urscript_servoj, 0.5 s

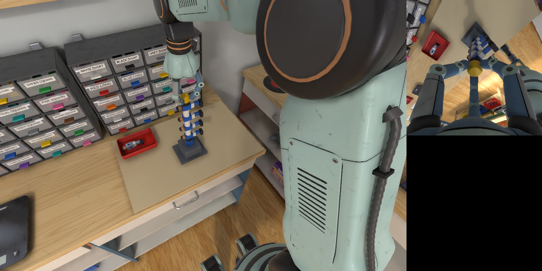R joints -1 11 88 0 71 167, 477 10 303, 1 0 -100, -97 -24 -1, 25, tips 0 -19 146, 18 11 146, -18 10 146. Torso joints 232. Base. Head -28 52. Camera 42 175 693, 55 -29 -78, -47 -88 0
servoj([-0.0231, 0.1988, 1.5343, -0.0058, 1.2315, 2.9226])
rq_move(210)
set_thumb([0.000, -0.019, 0.146])
set_index([0.018, 0.011, 0.146])
set_middle([-0.018, 0.010, 0.146])
set_torso([0.232])
set_base([0.000, 0.000, 0.0000])
set_head([-0.4861, 0.9012])

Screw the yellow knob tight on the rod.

servoj([-0.0207, 0.1994, 1.5328, -0.0004, 1.2332, 2.2689])
rq_move(183)
set_thumb([0.000, -0.028, 0.146])
set_index([0.024, 0.014, 0.146])
set_middle([-0.024, 0.013, 0.146])
